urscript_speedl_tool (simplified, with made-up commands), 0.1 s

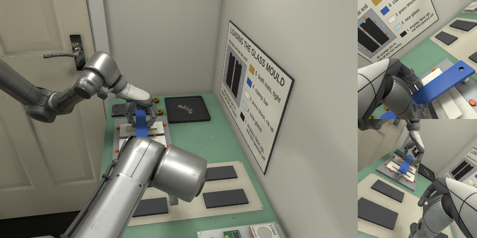R -1 518 436, 0 99 12, 2 -12 99, 24, tips 15 23 122, 17 79 123, 7 47 80, -11 43 71. L -114 547 730, 0 100 0, -99 0 -15, 31, tips 15 -26 134, 26 -73 135, 7 -74 135, -11 -47 60. Base. Camera 611, 1 58 81, 100 -2 0

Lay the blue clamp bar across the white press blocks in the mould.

right: speedl(in_tool([0.000, 0.000, 0.000, 0.00, 0.00, 0.00]), a=5)
right: rq_move(194)
right: set_thumb([0.000, 0.000, 0.000])
right: set_index([0.000, 0.000, 0.000])
right: set_middle([0.000, 0.000, 0.000])
right: set_ring([0.000, 0.000, 0.000])
left: speedl(in_tool([0.000, 0.002, 0.015, 0.00, 0.00, 0.00]), a=5)
left: rq_move(215)
left: set_thumb([0.000, 0.000, 0.000])
left: set_index([0.000, 0.000, 0.000])
left: set_middle([0.000, 0.000, 0.000])
left: set_ring([0.000, 0.000, 0.000])
set_base([0.000, 0.000, 0.00])
